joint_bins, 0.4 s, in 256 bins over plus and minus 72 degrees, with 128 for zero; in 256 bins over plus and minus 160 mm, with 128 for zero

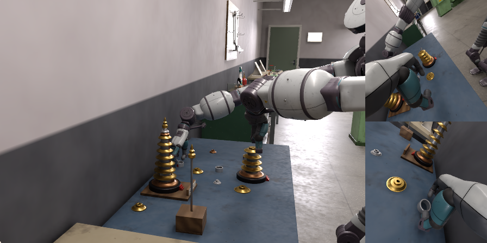R joints 98 17 -102 37 136 -52 -76, 922 -91 24, 1 3 -100, 26 96 3, 30, tips 24 24 134, 25 93 135, 9 54 93. L joints 111 83 -96 122 117 -58 -56, 505 310 243, 0 -3 -100, -11 99 -3, 31, tips 23 -23 135, 24 -94 137, 9 -54 93. Torso joints 481. Base. Camera 452 1531 603, 26 -94 -21, -96 -27 1

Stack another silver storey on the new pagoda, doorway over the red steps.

125 125 130 122 128 127 125 63 128 128 128 128 128 128 128 128 128 128 128 128 128 128 128 128 67 128 128 128 128 128 128 128 128 128 128 128 128 128
